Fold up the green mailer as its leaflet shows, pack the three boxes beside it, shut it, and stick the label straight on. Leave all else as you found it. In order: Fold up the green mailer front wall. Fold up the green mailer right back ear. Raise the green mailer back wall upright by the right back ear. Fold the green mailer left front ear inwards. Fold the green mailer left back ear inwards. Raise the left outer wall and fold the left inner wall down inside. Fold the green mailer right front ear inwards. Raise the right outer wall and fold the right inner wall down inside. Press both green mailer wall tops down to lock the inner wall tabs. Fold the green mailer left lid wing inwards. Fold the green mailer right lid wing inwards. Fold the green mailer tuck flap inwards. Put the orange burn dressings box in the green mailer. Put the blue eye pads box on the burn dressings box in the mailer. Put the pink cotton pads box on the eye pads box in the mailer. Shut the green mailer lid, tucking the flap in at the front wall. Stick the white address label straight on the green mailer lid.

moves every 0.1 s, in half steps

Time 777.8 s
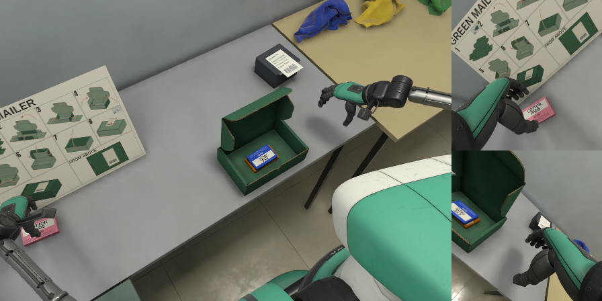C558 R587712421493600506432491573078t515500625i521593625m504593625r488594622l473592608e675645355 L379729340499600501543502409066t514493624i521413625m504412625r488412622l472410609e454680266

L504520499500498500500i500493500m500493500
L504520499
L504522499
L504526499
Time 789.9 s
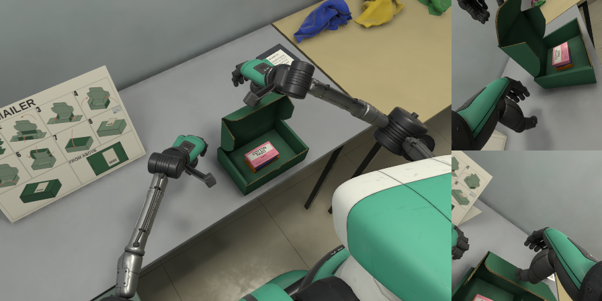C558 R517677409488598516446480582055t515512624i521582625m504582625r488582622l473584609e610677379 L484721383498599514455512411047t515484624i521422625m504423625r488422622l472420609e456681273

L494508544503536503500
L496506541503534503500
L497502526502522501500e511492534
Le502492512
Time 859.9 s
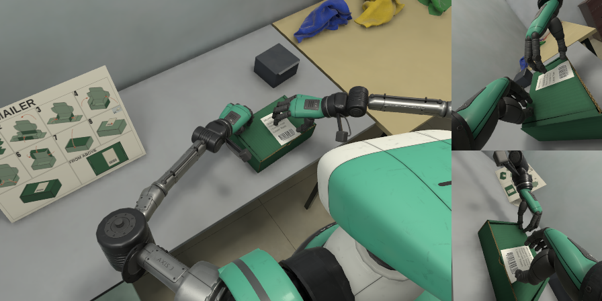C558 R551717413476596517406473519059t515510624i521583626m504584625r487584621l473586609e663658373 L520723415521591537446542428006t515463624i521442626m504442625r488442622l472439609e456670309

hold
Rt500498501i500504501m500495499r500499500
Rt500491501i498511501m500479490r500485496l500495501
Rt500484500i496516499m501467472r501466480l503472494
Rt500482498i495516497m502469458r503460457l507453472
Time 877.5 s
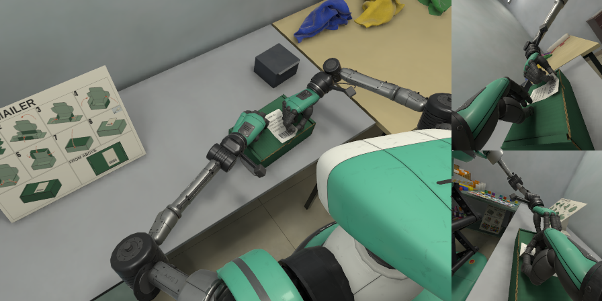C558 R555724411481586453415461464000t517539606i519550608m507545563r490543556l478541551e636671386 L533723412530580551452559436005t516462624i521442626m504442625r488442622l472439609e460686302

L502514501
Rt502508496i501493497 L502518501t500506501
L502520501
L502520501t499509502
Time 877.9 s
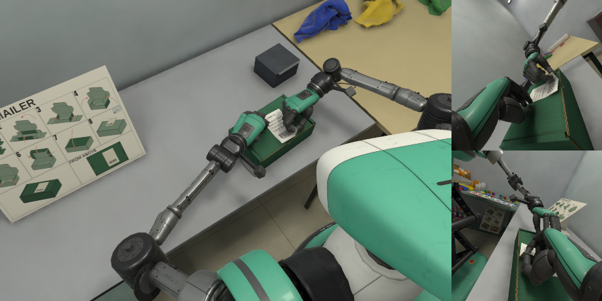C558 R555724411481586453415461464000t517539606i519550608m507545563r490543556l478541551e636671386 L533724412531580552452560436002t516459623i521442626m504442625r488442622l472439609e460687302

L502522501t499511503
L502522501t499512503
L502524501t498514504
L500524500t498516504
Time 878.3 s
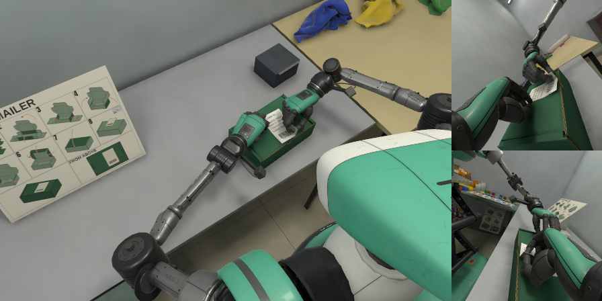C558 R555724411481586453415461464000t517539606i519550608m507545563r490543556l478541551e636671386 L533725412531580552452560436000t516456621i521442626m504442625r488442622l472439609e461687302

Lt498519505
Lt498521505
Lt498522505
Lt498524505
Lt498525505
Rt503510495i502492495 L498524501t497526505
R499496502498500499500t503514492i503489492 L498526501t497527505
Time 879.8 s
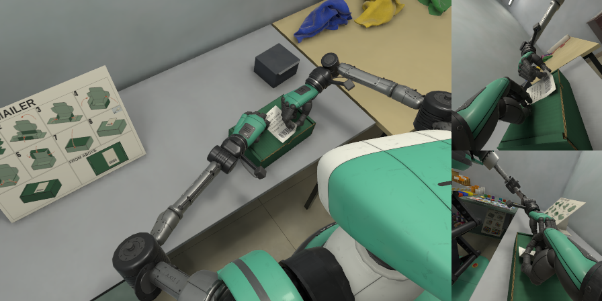C558 R554720412483584448414462466000t517539606i519550608m507545563r490543556l478541551e634671387 L533724412532579553452561437001t515458622i521442626m504442625r488442622l472439609e461687303

R498492507 Lt498533505
R498492507
R497492505 L496532499
R497492505
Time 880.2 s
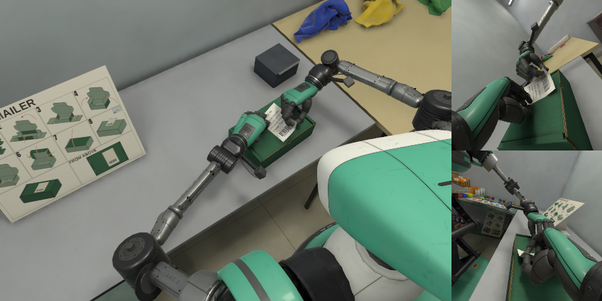C558 R554718412484583447414462466000t517539606i519550608m507545563r490543556l478541551e633670388 L533724412532579553452561437001t515458622i521442626m504442625r488442622l472439609e461687303

R498494507 Lt498534505
R496494507
R495492506
R497496505 Lt498535504
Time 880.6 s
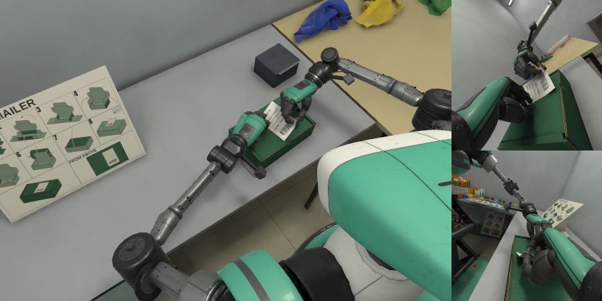C558 R553716413484584447414462466000t517539606i519550608m507545563r490543556l478541551e633670388 L533724412532579553452561437001t515458622i521442626m504442625r488442622l472439609e461687303

R499500504
Lt498536504
hold
hold
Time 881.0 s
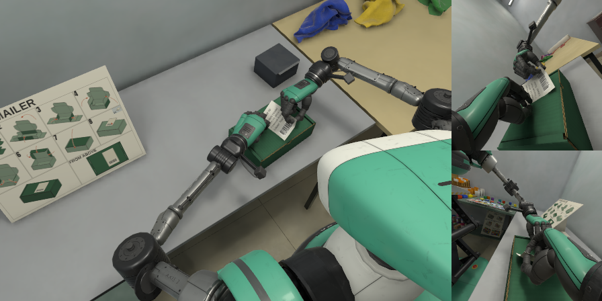C558 R553716413484584447414462466000t517539606i519550608m507545563r490543556l478541551e633670388 L533724412532579553452561437001t515458622i521442626m504442625r488442622l472439609e461687303

R499500502501502502500t503512493i502489492 L496524499t498536504
R497498503503504503500t503511494i502490493 L496514499t498537504
R497498503505504503500i502491493 L491508499
R496498501505504503500t503510495i502491494 L485506498493500504500
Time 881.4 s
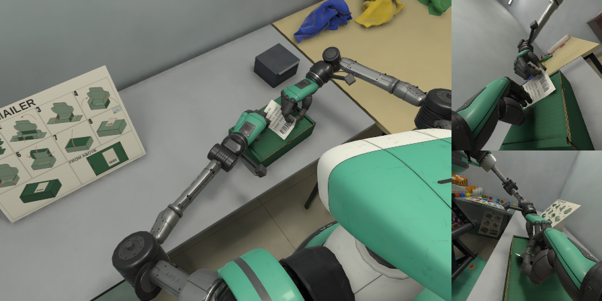C558 R553715414481584450414461467000t518539606i519550608m507545563r490543556l478541551e635669388 L533723412531579552452561436008t516465623i521442626m504442625r488442622l472439609e460686303

R496498501505506503500t503509495i502492494 L475506499491498505500t497529503
R496498501506506505500 L465508502491498505500t496525502
R498500501506504505500 L459512504489498505500t494521502
R498502501503504503500i502493495 L456512507490498507500t493518502
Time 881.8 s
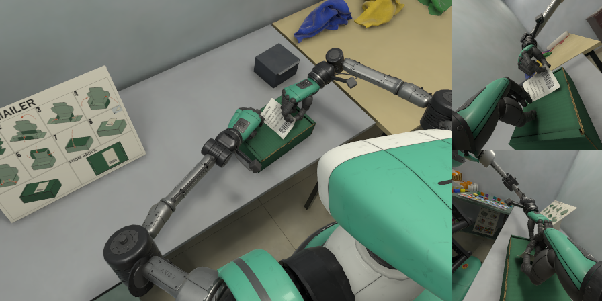C558 R552715414477586454414460469000t518539606i519550608m507545563r490543556l478541551e638669387 L528721413529583548451556433015t519472625i521442626m504442625r488442622l472439609e457679304

R496504501503504503500 L460514506492500507500t492515501
R496504501505506503500 L464518505494500506500t491513501
R497502503505506503500 L472524504t491511501
R497502503505504503500 L484530501497498503500t490510501
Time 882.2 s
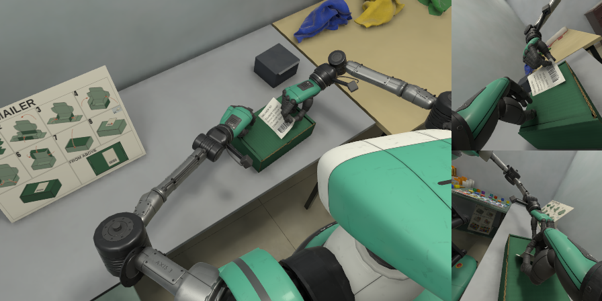C558 R552716414474587457413459471000t518539606i519550608m507545563r490543556l478541551e640669385 L522721414527585545450552431013t519470626i521442626m504442625r488442622l472439609e454670307

R497504503503502503500t503508496 L490530501t489511500
Lt488511500
hold
Lt488513501
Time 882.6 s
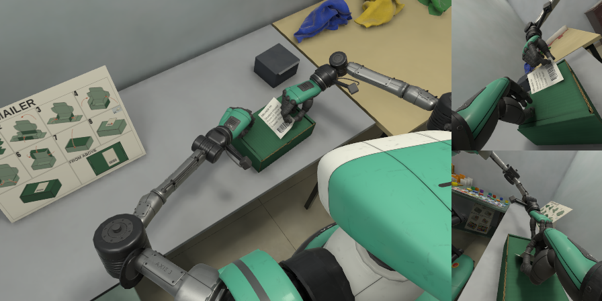C558 R552716414472587460414458471000t518539606i519550608m507545563r490543556l478541551e641669385 L522723413526586544450551430007t518464624i521442626m504442625r488442622l472439609e454671307

hold
R501506502500498500500 Lt489514502
R503510503502496501500
R502512506502496501500 Lt490514502
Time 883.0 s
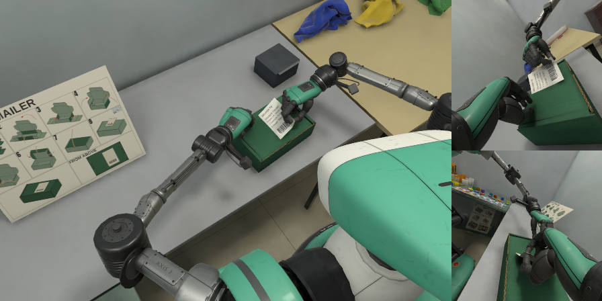C558 R552716414472587460414458470000t518539606i519550608m507545563r490543556l478541551e641670385 L522723413526586544450551430006t516463624i521442626m504442625r488442622l472439609e454671307

R502514508501496502500 Lt490514502
R502514508501496502500e493496504
R502512506502496501500e497496503 Lt490514502
R502510506502496501500
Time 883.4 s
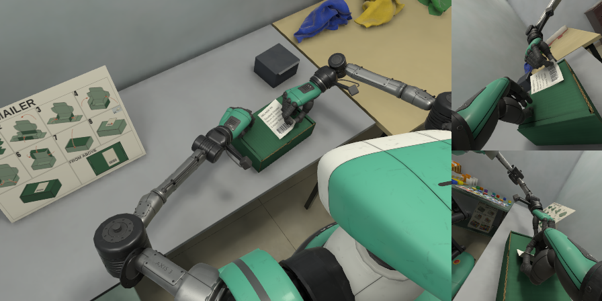C558 R553719415472587461416458466000t518539606i519550608m507545563r490543556l478541551e640670386 L522723413526586544450551430006t515463624i521442626m504442625r488442622l472439609e454671307

R503512503
R503512503500498500500
R501514504500498500500
R501512504501498502500
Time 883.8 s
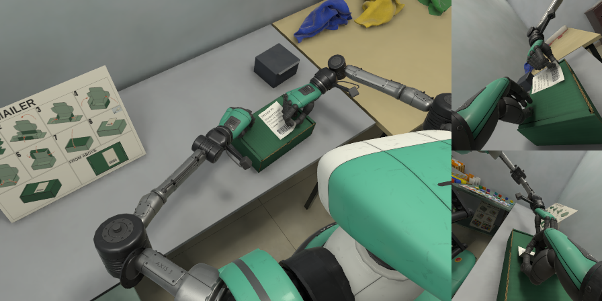C558 R554721415472588461417457464000t518539606i519550608m507545563r490543556l478541551e639671386 L522723413526586544450551430006t515463624i521442626m504442625r488442622l472439609e454671307

R501512504501498502500 Lt491515502
R499508504500498500500
hold
hold
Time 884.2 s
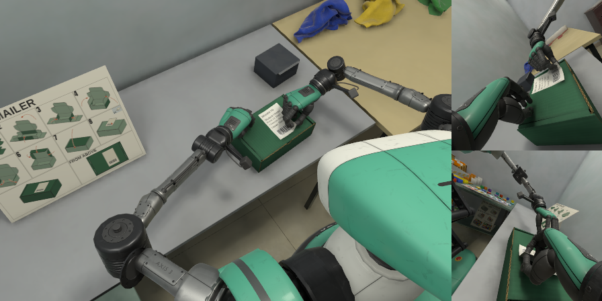C558 R554723415472588461418457463000t518539606i519550608m507545563r490543556l478541551e638671386 L522723413526586544450551430006t515463624i521442626m504442625r488442622l472439609e454671307

Lt491516502
hold
R499502504500498500500
R500504506500496500500
R500504508500494500500 Lt492516502
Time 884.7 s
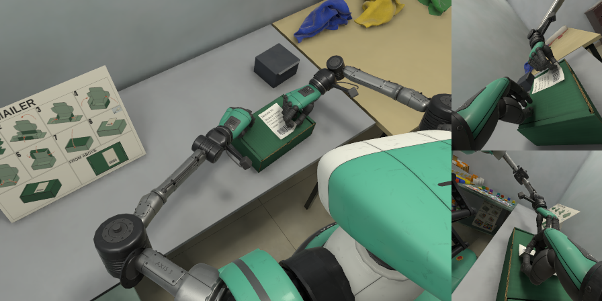C558 R554723415472588461419457461000t518539606i519550608m507545563r490543556l478541551e637672386 L522723413526586544450551430006t515463624i521442626m504442625r488442622l472439609e454671307

R500504508500494500500
R500504506499494498500
R500504506499494498500 Lt492517502
hold
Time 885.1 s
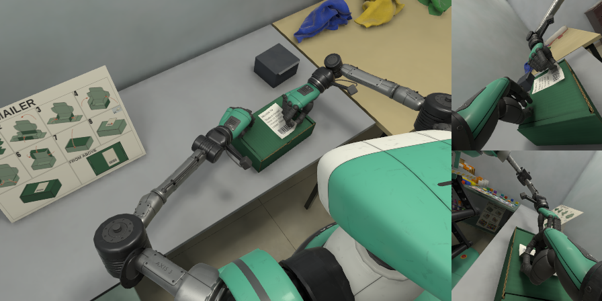C558 R555723416475588459420457458000t518539606i519550608m507545563r490543556l478541551e634672387 L522723413526586544450551430006t515463624i521442626m504442625r488442622l472439609e454671307

R499502504
hold
hold
L494514502
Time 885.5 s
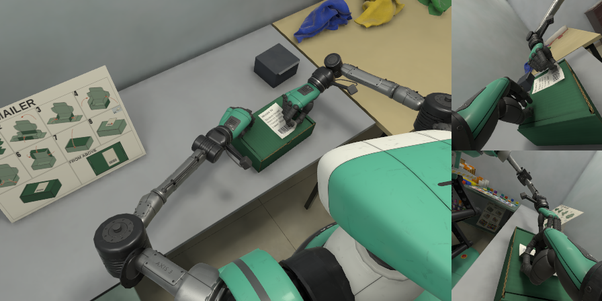C558 R555723416475588459420457458000t518539606i519550608m507545563r490543556l478541551e634672387 L522723413526586544450551430006t515463624i521442626m504442625r488442622l472439609e454671307

L494508502
L497502503500500500500
L502498506502500499500
L515498514507500496500t496513501
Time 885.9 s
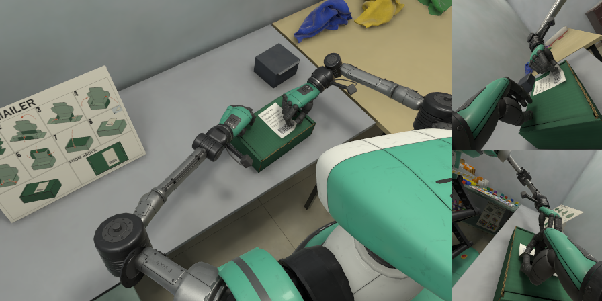C558 R555723417475588459420457458000t518539606i519550608m507545563r490543556l478541551e634672387 L522721414526585545450552431013t511470625i521442626m504442625r488442622l472439609e454671307

R500502500 L527502525514500492500t498509501
L538506536517500488500t500503500
R501504502 L545508545521500487500t503499500
R501504502 L548508546521500487500t504497500
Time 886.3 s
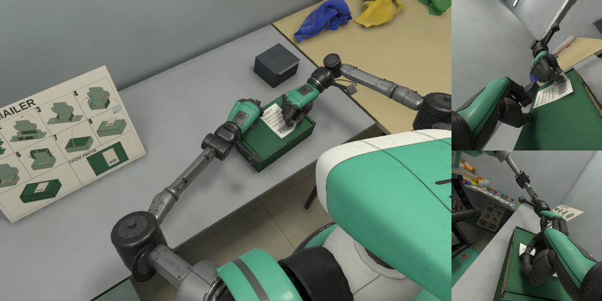C558 R555724417475588459420457458000t518539606i519550608m507545563r490543556l478541551e634672387 L531721423534575556455566439016t509473625i521442626m504442625r488442622l472439609e460678311

L544508543521500487500t505497500
L528510525514500492500t505497500
L511514507t504497500
L504518501t505496500
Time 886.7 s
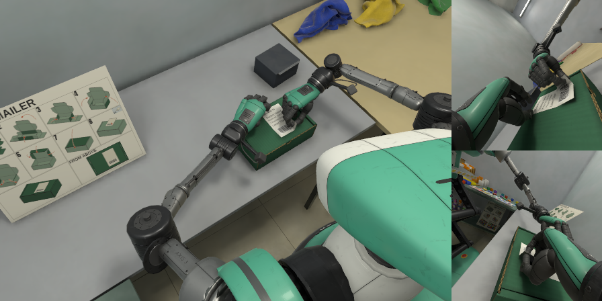C558 R555724417475588459420457458000t519539607i519550608m507545563r490543556l478541551e634672387 L536722427537569562458572445009t512466624i521442626m504442625r488442622l472439609e466682315

L504520501499500498500
L504518501t505500501
Lt505503501
R498502501 Lt505505502
Lt506506502
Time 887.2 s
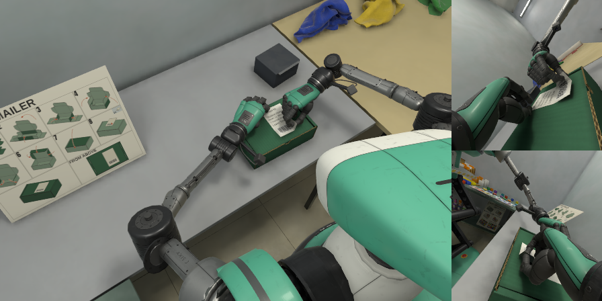C558 R555724417475588459420457458000t519539607i519550608m507545563r490543556l478541551e634672387 L535723427537569562459573445003t513460623i521442626m504442625r488442622l472439609e467682315

Rt500508496 Lt506507502
L508512500t506508502
L508514500
L508514500t506509503
L508514500t507511503
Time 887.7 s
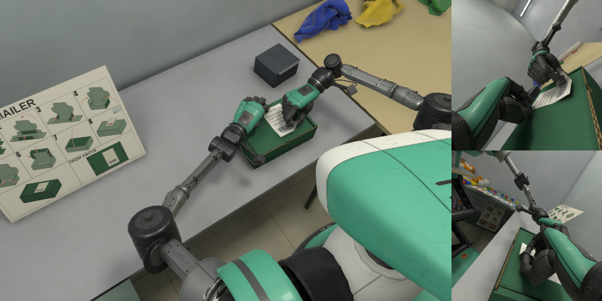C558 R555724416475588459420458458000t519539607i519550608m507545563r490543556l478541551e634672387 L535723427537568563459573445002t514459623i521442626m504442625r488442622l472439609e467682315

hold
Lt507513503
hold
Lt508514504
Rt500506497i501494496 Lt508515504
Rt500502499i500498499 L510516499t508516504
Rt500499500i500501500 L510518499
Rt500499500 Lt508517504
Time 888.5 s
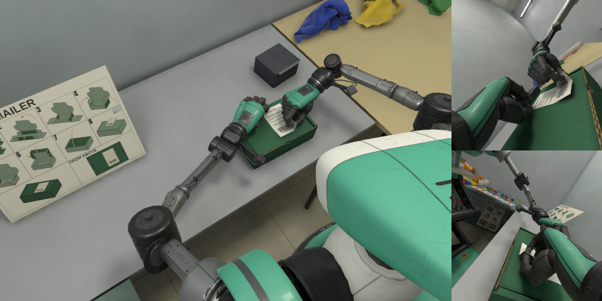C558 R555724416475588459420457458000t519538607i519551608m507545563r490543556l478541551e634672387 L535723428537568563459573445003t514460623i521442626m504442625r488442622l472439609e467682316

Rt500498500i500502500
Rt500497500i500503500 Lt509518504
Rt499494500i499507500m500500502r500499501l500499501 Lt509519504
Rt498490501i498510500m500499506r500499502l501498503
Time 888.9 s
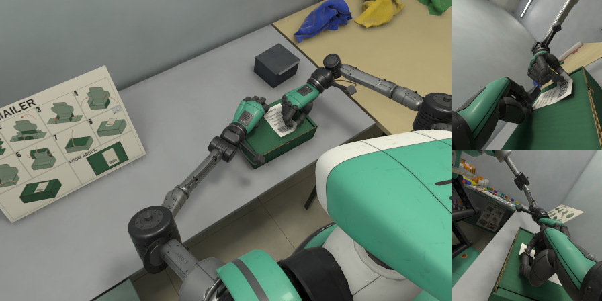C558 R554724416475588459420457458000t520535606i519555608m507545563r490542556l478541551e634672387 L535723428537568563459573445003t515460623i521442626m504442625r488442622l472439609e467682315

Rt498489502i499508500r500498506l501498505 Lt509520504
Rt497491501m500500506r500499504
Rt498495500m500500506 Lt509521504
Rt498497499r500500502l500500502
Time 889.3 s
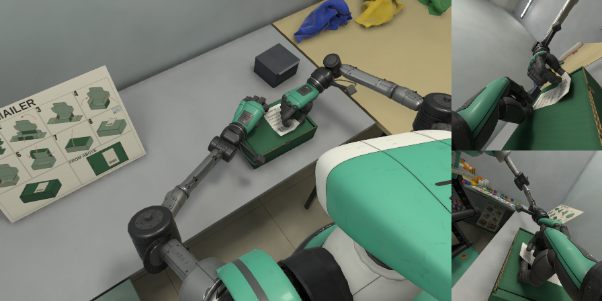C558 R554724416475588459420458458013t518525607i518563608m507544572r490541561l479539556e634672387 L535723428537568563459573445004t515461624i521442626m504442625r488442622l472439609e467682316

Rt498498499 Lt508522503
R503502503t498499499r500500502l500500502 L510518499
Rt498499499r500500502 Lt508522503
Rt498500499r500500502l500500502 Lt508522504
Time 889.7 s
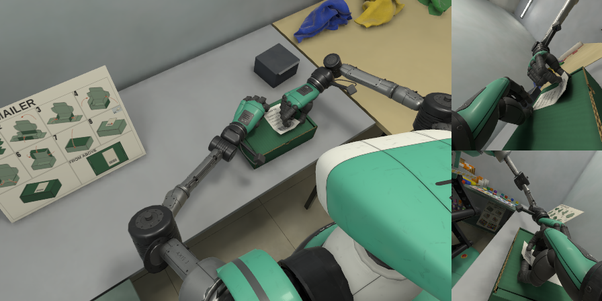C558 R554724416475588459420458458012t517526605i518563608m507544574r490541564l478539558e634672387 L535723428538568563459573445005t515462623i521442626m504442625r488442622l472439609e467682316

Rr500500502
Rt499500500
Rt499500500
R501500502t499501500
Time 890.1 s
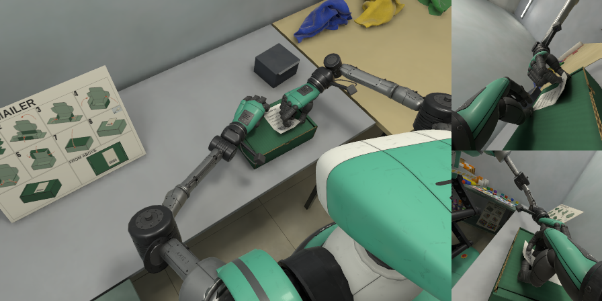C558 R555724416475588460420458458012t517526605i518563608m507544574r490541565l478539559e634672387 L535723428538568563459573445006t515463624i521442626m504442625r488442622l472439609e467682316

hold
Lt508522503
L508518498
Rt501501501
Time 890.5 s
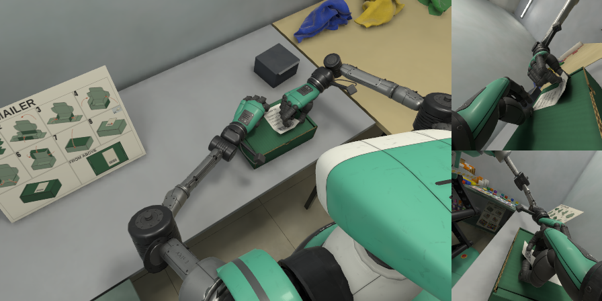C558 R555724416475588459420457458011t516527605i518563608m507544574r490541565l478539559e634672387 L535723428538568563459573445006t516463623i521442626m504442625r488442622l472439609e467682316

hold
Lt507521504
R502500499t501500502
hold
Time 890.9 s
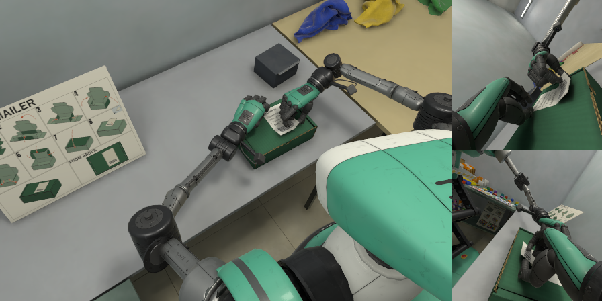C558 R555724416475588459420457458010t517528606i518563608m507544574r490541565l478539559e634672387 L535722428538568563459573445006t516463624i521442626m504442625r488442622l472439609e467682316

R502500501 Lt506521503
hold
Lt506520503
hold
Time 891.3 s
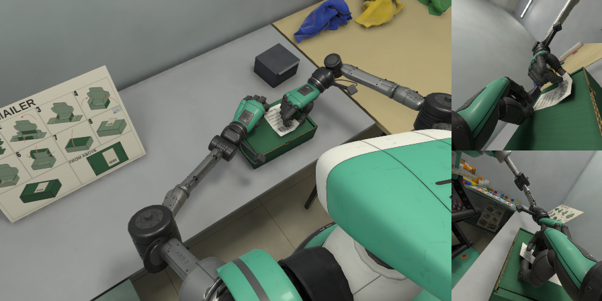C558 R555723416475588459420457458010t518528607i518563608m507544574r490541565l478539559e635672387 L535723428538568563459573445006t516463624i521442626m504442625r488442622l472439609e467682316

R505500503t500499499 Lt505520504
R512500507
R517500509
R520500511 Lt504520503
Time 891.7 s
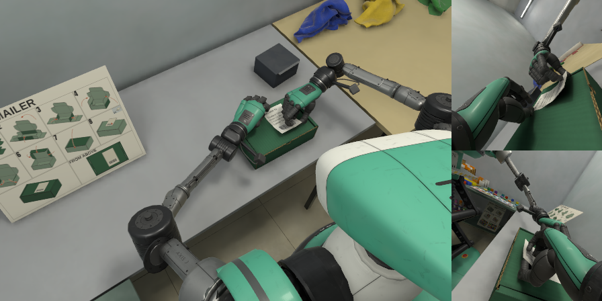C558 R556723417475588459420457458010t518528607i518563608m507544574r490541565l478539559e635672387 L535723428538568563459573445005t516463624i521442626m504442625r488442622l472439609e467682316

R520500511t500502499i500498499
R520502511t500504499i501495498m500500498r500500499l501500498 Lt500522503
R516502510t501505498i501494497m500500497r500500497 Lt498522503
R511500507t500502499m500500497l501501497 Lt496523503
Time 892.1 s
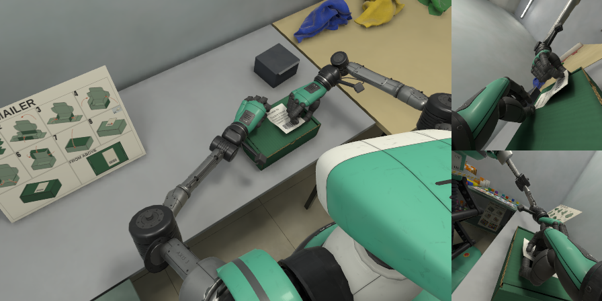C558 R560723418475588459420457458002t518534606i519559606m507544572r490541564l479539558e636672386 L536723428538568563460573445004t521462624i521442626m504442625r488442622l472439609e467682316

Ri500498500m500500497r500500497 Lt495523503
Ri500499501m500500497r500500497l500500498 Lt494523502
Rm500500497l500500498 Lt493523502
Rt500499500m500500499r500500499l500500499 Lt492523502
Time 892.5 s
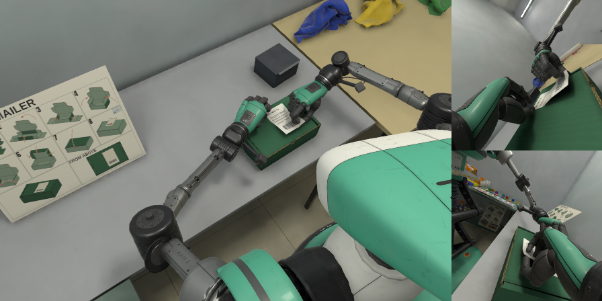C558 R561723419475588459420457458001t517535605i519558607m507544568r490541561l479540555e636671386 L537723427538568562460573445005t519462623i521442626m504442625r488442622l472439609e467682316

R499500502t500501500i500500499m500500502r500500502l500500501 Lt492523503
R496498501t500499500i500501499r500500502 L496518499t491523503
R494498500t500498500i500502499
R494498500t500496501i500503500 Lt492523503
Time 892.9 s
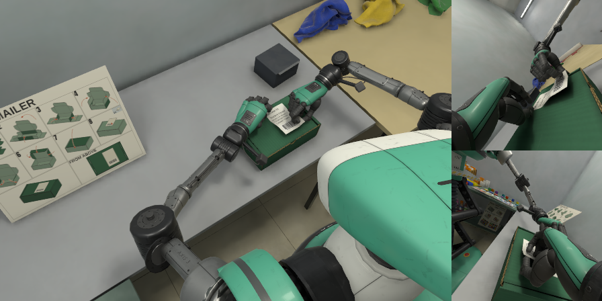C558 R561723418475588459420457458002t517534606i519559606m507544570r490541562l478540556e636671386 L537723427539568562460573445005t517462623i521442626m504442625r488442622l472439609e468682316

R494498500i499503500 Lt492524503
R494498500t499490500i498509501m500500502r500500501l501500502
R494498500t499486500i498512501m500500503r500500502l500500502 Lt491524503
R494498500t500488499
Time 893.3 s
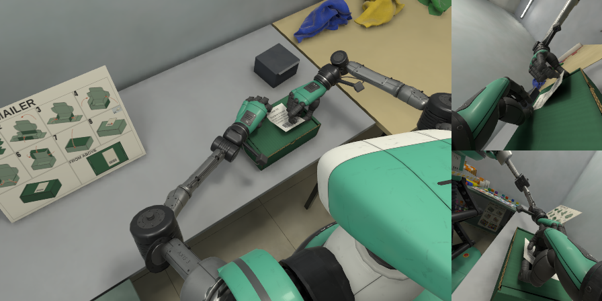C558 R559722418475588459420457457016t516525606i517569607m507544572r490541563l479539557e636671386 L537723427539568562460573445005t516462623i521442626m504442625r488442622l472439609e468682316

R496500501t500489500m499500502r500500502l500500502
R496500499t500499500 Lt491524503
Rt500502500i500501501m500500501r500500502 L492520500
hold
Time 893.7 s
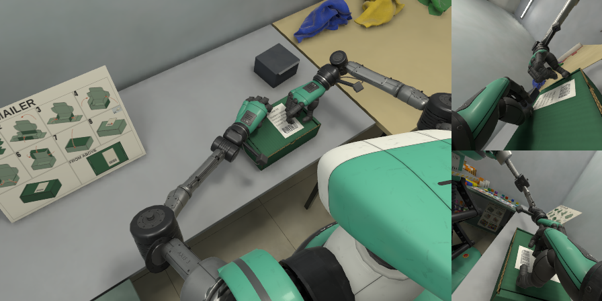C558 R559722418475588459420457458025t517518606i516574607m506544574r490541565l479539559e636671386 L537723427539568562460573445005t516462623i521442626m504442625r488442622l472439609e468682316

Lt491523503
hold
L492518502
Lt491523503
R497502503
L492520502
hold
Lt491522503
L492518502
R499500504t499497501i499503500
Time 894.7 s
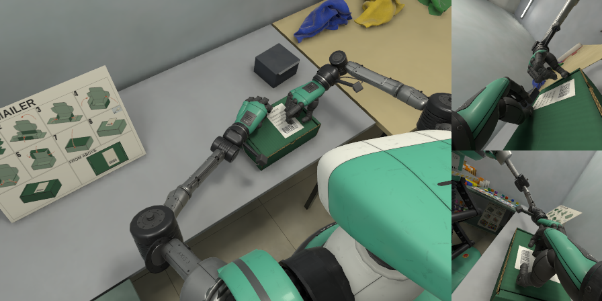C558 R559722418475588459420457458024t517520606i517574608m506544574r490541566l479539559e636671386 L537723427539568562460573445004t516462623i521442626m504442625r488442622l472439609e468682316

R507492508i499504500 L492514502
R516482512t499497500 L492512500
R522476516 L494508500t491522503
R525474520e507482502 L496506499495500504500
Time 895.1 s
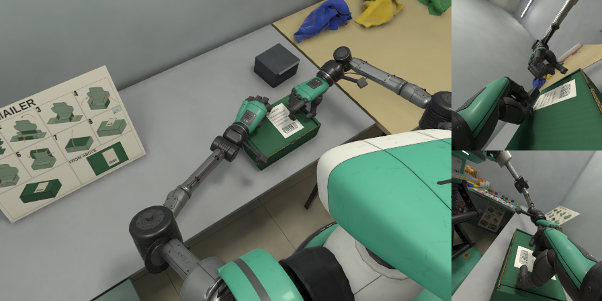C558 R562719420475588459420457458029t516516607i516578608m506544574r490541566l479539559e637670386 L537722427538568562459573445007t514464624i521442626m504442625r488442622l472439609e467683315

R536472522e511480501 L496504501490502507500
R546470528e509482501 L499502502486502510500
R557468535e507484502 L503500503481504514500t496517501
R567464540e503484503 L506498506477506515500t497515501
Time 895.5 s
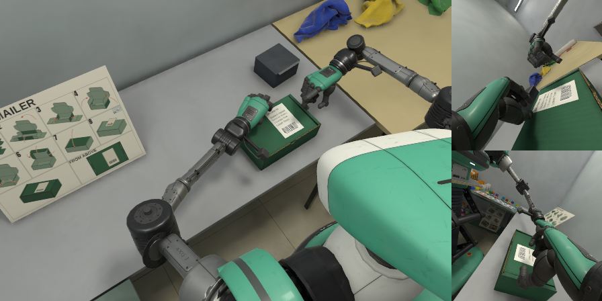C558 R570713424474588460420457457030t516516607i516578608m506544574r490541566l479539559e639666387 L537721427536574557455567441011t510468626i521442626m504442625r488442622l472439609e466677318

R571464541e498484507 L508496506476506516500t500512501
R566466538 L506494506477504515500t502508501
R541480523 L501496504486502510500t503504501
R512492507 Lt504501501
